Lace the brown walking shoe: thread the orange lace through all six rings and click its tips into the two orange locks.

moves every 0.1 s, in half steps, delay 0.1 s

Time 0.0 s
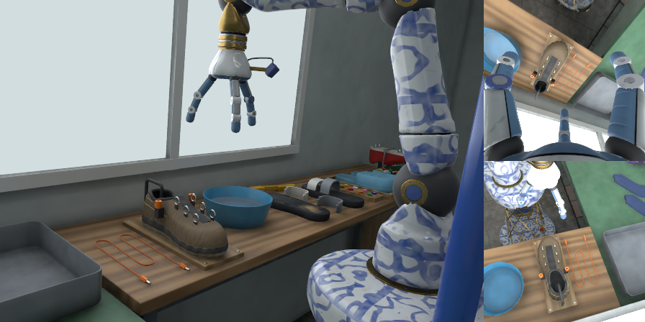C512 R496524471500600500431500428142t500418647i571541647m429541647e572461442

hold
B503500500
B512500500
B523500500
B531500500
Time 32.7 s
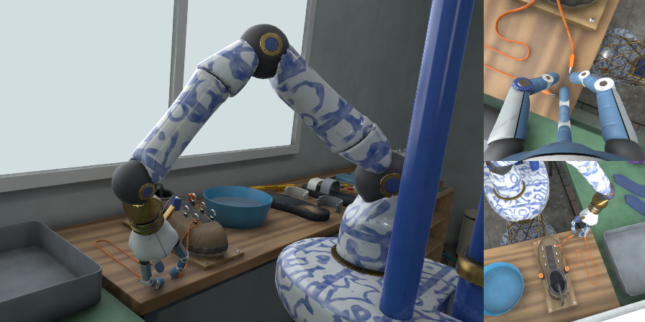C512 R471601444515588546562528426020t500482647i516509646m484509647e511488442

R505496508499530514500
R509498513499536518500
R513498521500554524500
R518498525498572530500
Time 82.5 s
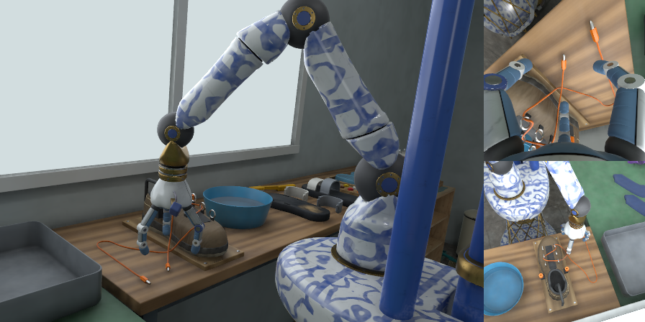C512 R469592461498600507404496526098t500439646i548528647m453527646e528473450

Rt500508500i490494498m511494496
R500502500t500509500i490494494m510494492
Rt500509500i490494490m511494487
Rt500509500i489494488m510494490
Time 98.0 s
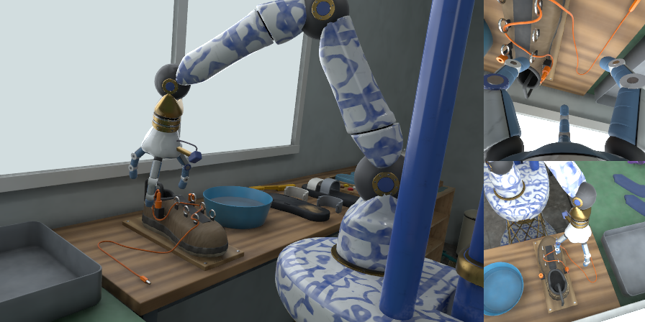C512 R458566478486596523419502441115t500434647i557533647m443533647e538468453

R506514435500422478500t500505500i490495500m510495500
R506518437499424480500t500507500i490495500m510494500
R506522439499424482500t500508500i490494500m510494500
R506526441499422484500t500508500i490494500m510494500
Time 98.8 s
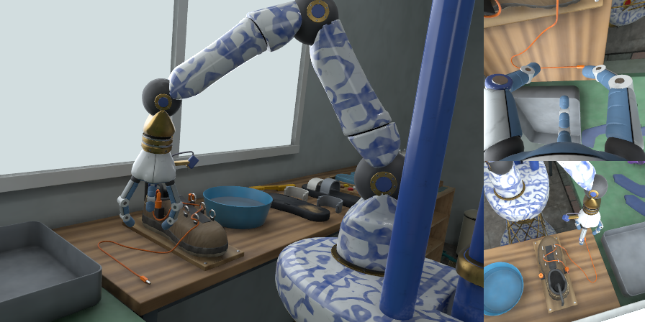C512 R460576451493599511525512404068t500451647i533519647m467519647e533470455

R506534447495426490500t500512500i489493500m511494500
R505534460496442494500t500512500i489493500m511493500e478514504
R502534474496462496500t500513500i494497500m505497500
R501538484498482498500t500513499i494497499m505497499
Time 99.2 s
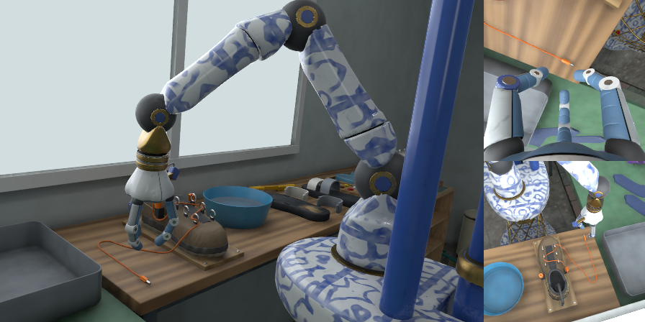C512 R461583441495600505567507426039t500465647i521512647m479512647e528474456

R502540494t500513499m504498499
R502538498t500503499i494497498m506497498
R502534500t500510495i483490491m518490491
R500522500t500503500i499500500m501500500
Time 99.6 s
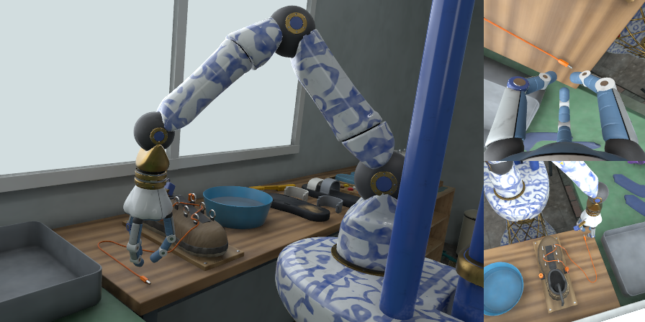C512 R461592440496600505571506430023t500477646i515509646m485509646e524477457

Rt500502501i504502502
Rt500499503
Rt500502499i497498499m503498499
R500500502t500501501i501501501m498501501
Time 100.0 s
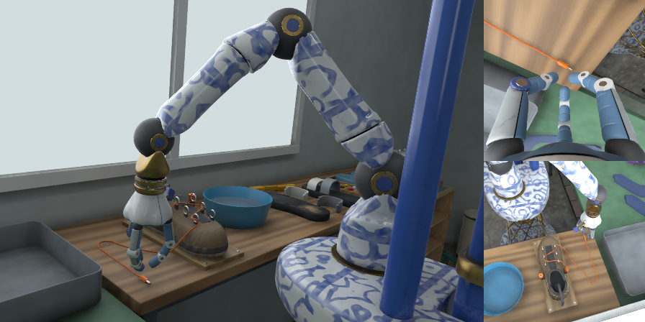C512 R461594440495600505571506429020t500481646i515509646m486509646e522478457

R499512510506500506500
R495524518511498511500
R494530522513498513500
R494528522513500513500i501500500
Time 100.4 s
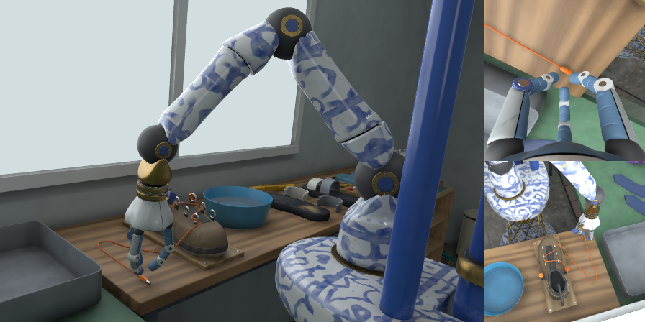C512 R460597443490599510571514430020t500481647i515509647m485509646e522478455

R497524512509500509500
R498518506
R500516504
R500512500
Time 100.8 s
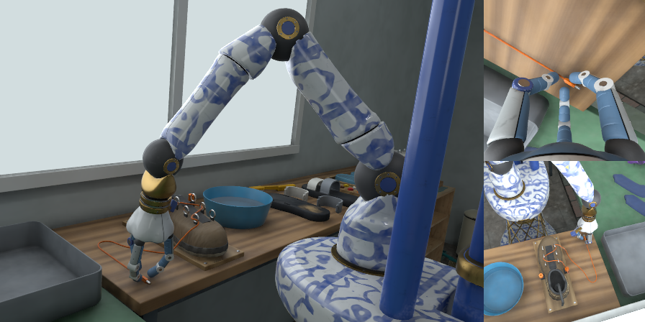C512 R459602445485598515570521431021t500481647i516509647m484509646e520479451

R500508498
R500504500
Ri500502501
hold
Rm499501501
hold
Rt500504500i498501501m501500501
Rt500506500i496499501m503498501
Rt500506499m504498500
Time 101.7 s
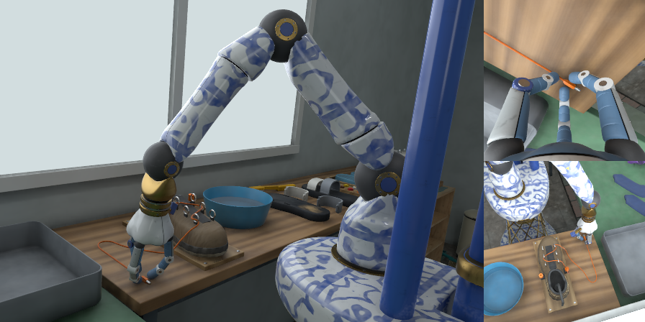C512 R459603445485598515570521431019t500482647i515508646m485509646e519480451

Rt500506499i495498500m504498500
Rt500506500i495498500m505498500
Ri496498500m504498500
Rt500505500i496498500m504498500
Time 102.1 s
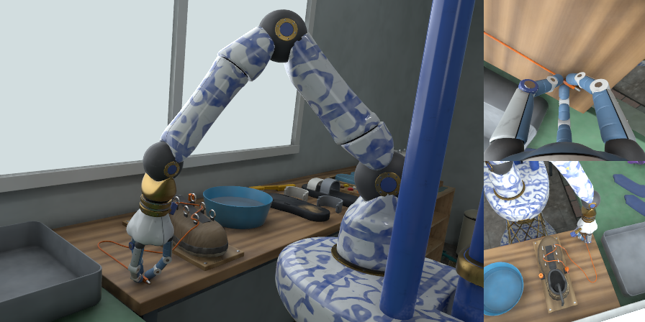C512 R459603445485598515570521431007t500490646i510505646m489506646e519480451

Rt500506500i500501500m499501500
Rt500502499i498500499m502500499
Rt500505497i493497497m507497497
Rt500507496i491495496m509495496
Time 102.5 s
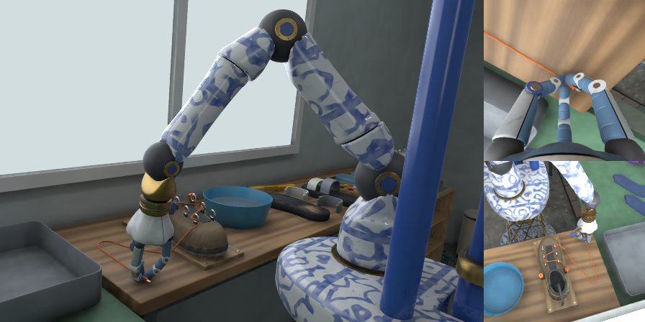C512 R459603445485598515570521431003t500493648i509505647m490506647e519480451

hold
hold
hold
R500498500
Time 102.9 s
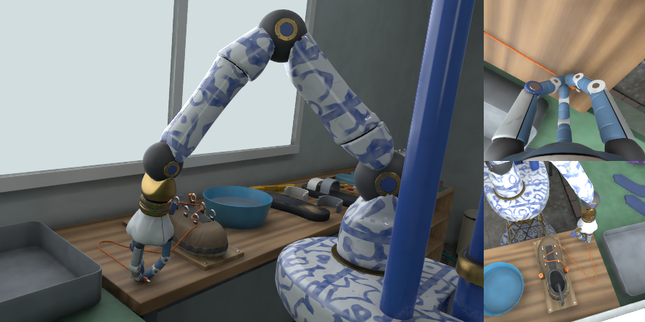C512 R459603445485598515570521431001t500494647i509504647m491505646e519480451

R500492500500500498500
R500484500
R500476500
R500474500
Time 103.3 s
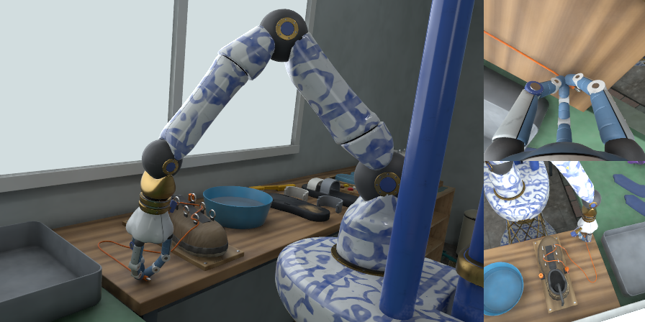C512 R459601445486598515570520431000t500495647i508504647m491504646e520479451

R500476500
R500484500
hold
hold
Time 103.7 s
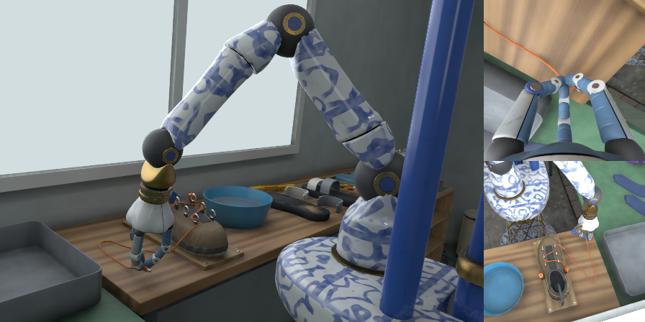C512 R459597445486598515570520431000t500495647i508504647m491504646e523477452

hold
R504492504492522505500
R507484508485546509500
R509474513477568510500
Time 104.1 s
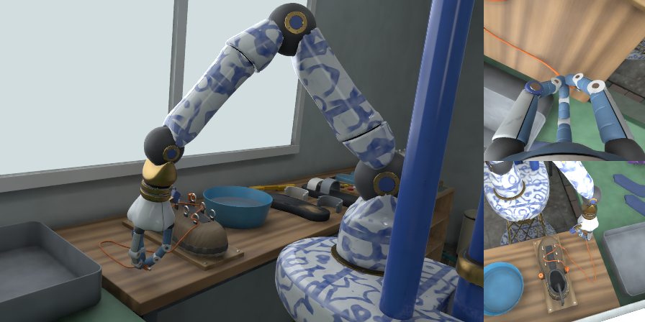C512 R460596446485598513561519423000t500495647i508504647m491504646e523477452

R511470515471582510500
R513468517468588508500
R513468515468588506500
R513468515466590504500
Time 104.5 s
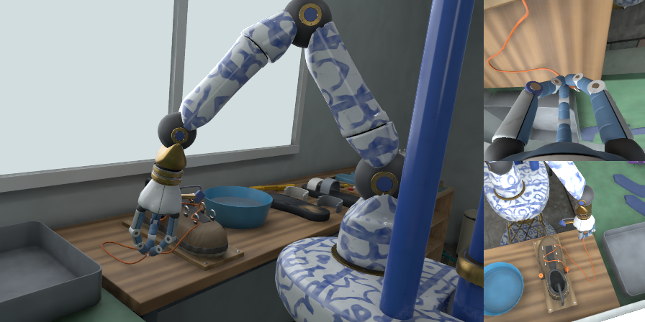C512 R462589448482598501506503400000t500495647i508504647m491504646e531472455

R513468517466590500500
R515470519464590496500
R513474519464588496500
R515476521463586493500
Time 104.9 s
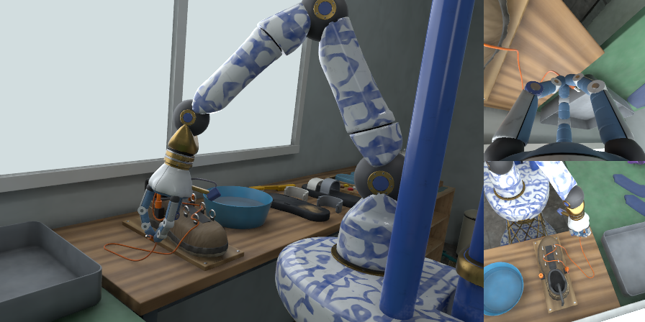C512 R465583452478597489443478421000t500495647i508504647m491504646e538468458

R517478521461586489500
R518480523461586487500
R520482523461584485500
R522484525461584483500
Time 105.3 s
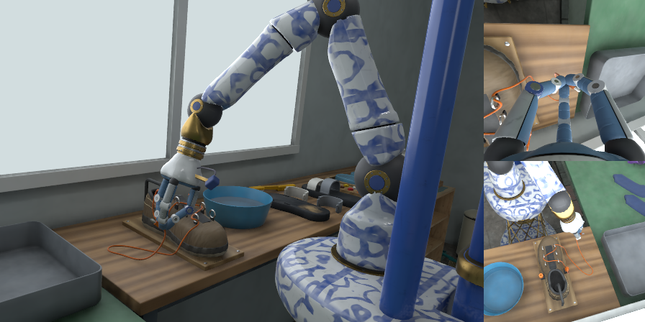C512 R469578456474594477407470479000t500495647i508504647m491504646e544466460

R522486527458584479500
R522488527458582477500
R524492526458580473500
R524492526456578471500
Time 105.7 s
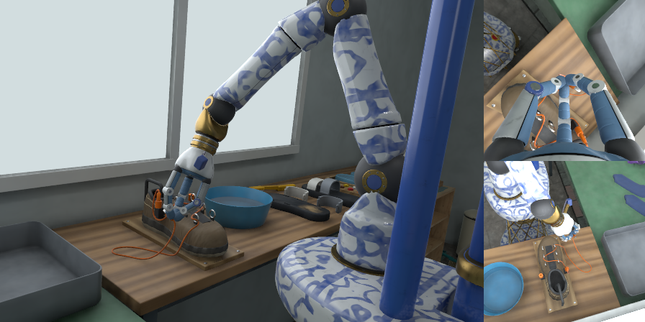C512 R473575461471589466412489545000t500495647i508504647m491504646e548465462

R524492528456578469500
R526494530455578465500
R526494528455576463500
R524494528455574461500
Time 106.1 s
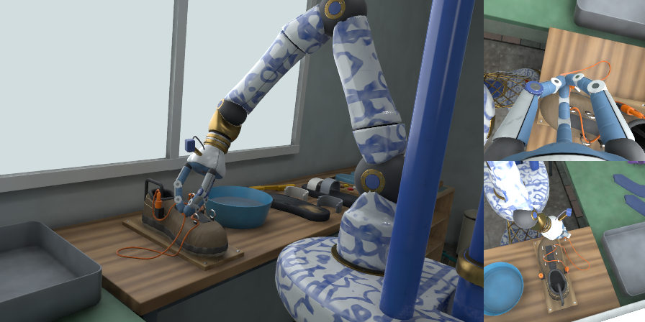C512 R479573467468583454453528584000t500495647i508504647m491504646e549465465

R522494529455570461500
R520498529459560463500
R520504529466548468500e487512517
R522512533481528481500
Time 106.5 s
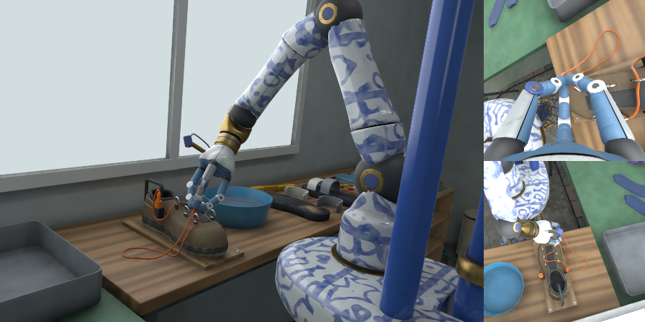C512 R484572473466576445507561579000t500495647i508504647m491504646e549467469

R525518538
R523520541
R518518533
R511512517
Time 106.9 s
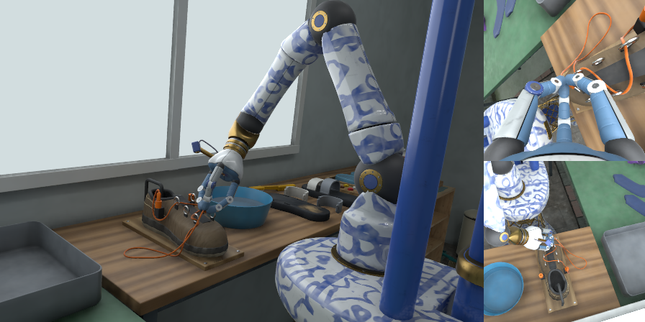C512 R488576480465575443516564575000t500495647i508504647m491504646e547469474

R504504506
R500500502
hold
R500500502500504500500
R503504508502518504500
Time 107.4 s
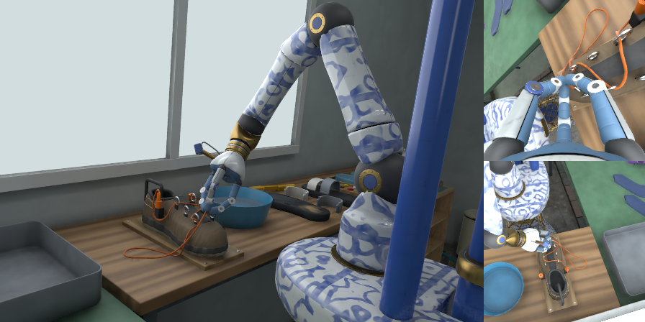C512 R489577482465575444516564575000t500495647i508504647m491504646e546470475

R503508516507532508500
R505508520514538505500
R505508518522536496500
R503508512525530490500
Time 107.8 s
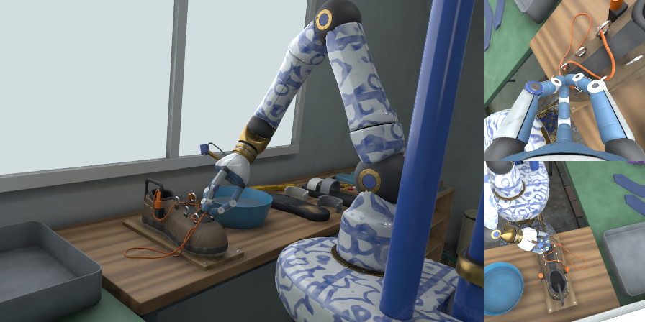C512 R489578485453576455528561574000t500495647i508504647m491504646e550468473

R500506506527522486500
R500504502527516484500
R500502500527510482500
R500504500527504480500
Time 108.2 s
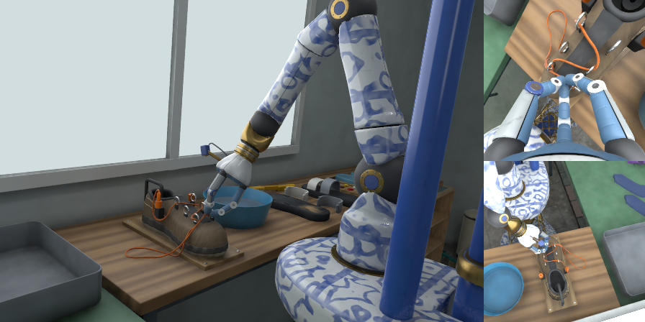C512 R490580488454586479547544577000t500495647i508504647m491504646e554464464

R498504498525500482500
R498502500515500489500
Rt500502498i494497497m506498498
Rt500500499i498499499m502500499
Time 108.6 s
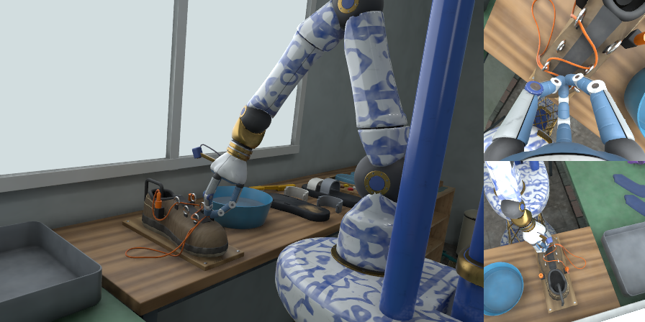C512 R490581487464593494552525581000t500495647i508504647m491503646e554462458

Rt500497500i501501500m499502500
Rt500497500i502502500m498503500
Rt500497500i502503500m498504500
Rt500497500i503503500m497504501
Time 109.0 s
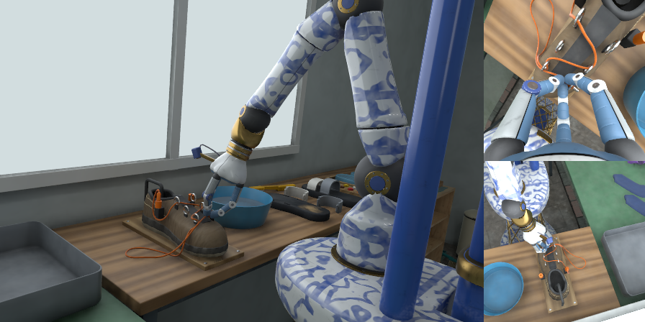C512 R490581488465593495553525581003t500491647i509504647m490502646e554462458

Rt500494500i505504500m494507501
Ri506505500m493508501
Ri506505500m493509501
Ri502502500m494509502
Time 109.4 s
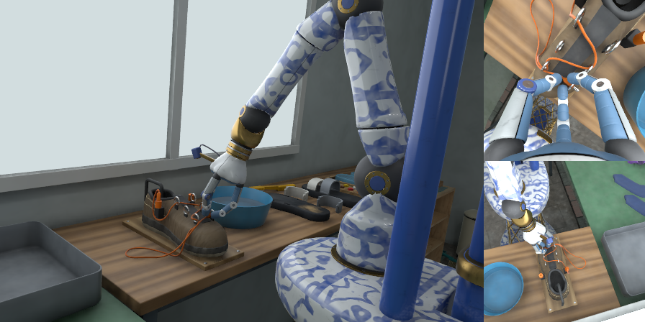C512 R490581488465593494553525581013t500486647i514507646m487504645e554462458

Rm495509502
hold
Rm500503501
Rm502498500
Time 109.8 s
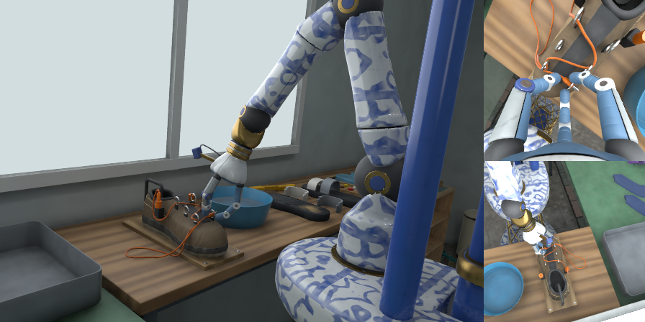C512 R490581488465593494553525581022t500484647i515509646m480514647e554462458

Rm504496499
R500498500m504495499
R500482500i500500501m505495499
R500468502500498502500
R502474506500488506500i499499500m506496498
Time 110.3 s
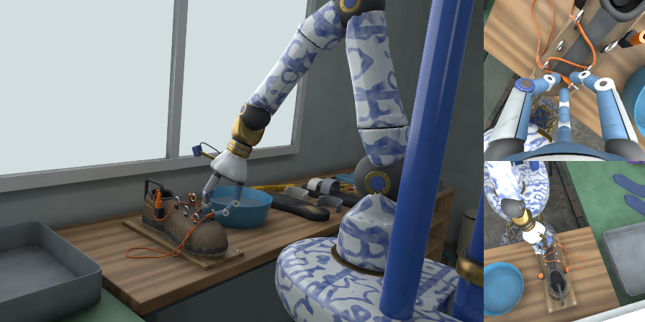C512 R490579488465593494552525582020t500484647i516509647m482510648e555462457

R507488510499474508500i498499500m503498499
R513498513497456516500m502500500
R519504519498444524500
R524508526500432534500
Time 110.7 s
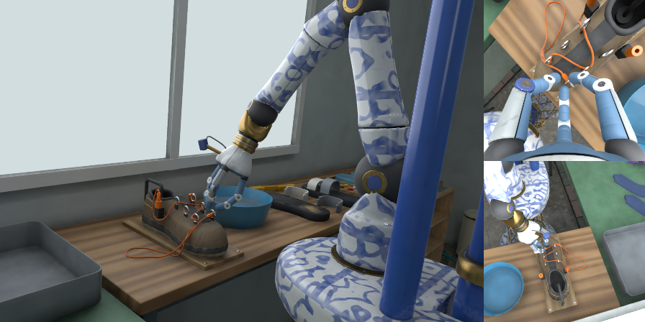C512 R492576490459590485529529591016t500484647i514508647m486508647e558462458

R526508528505426542500
R524508526507432544500
R519506521507444540500m499500500
R511506513504460530500
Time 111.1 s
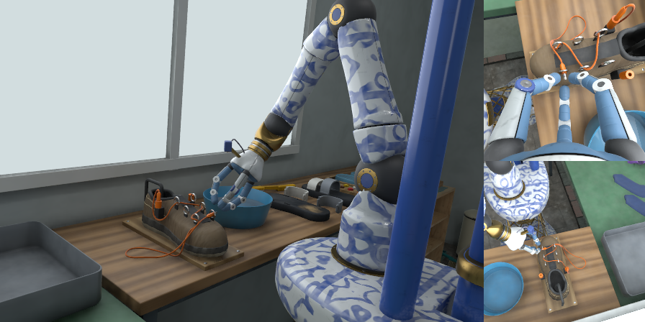C512 R497578495447577464474525593016t500484647i514508647m487508647e556466472

R504508506503476520500
R496514496503488510500
R489518491
R491514493
